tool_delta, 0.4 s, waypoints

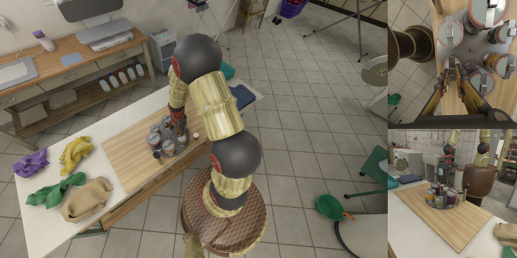R -86 851 489, -1 100 -1, -63 0 78, 17. Camera 1007, 0 85 52, 100 0 0

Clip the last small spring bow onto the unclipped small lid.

R497499509500499501491
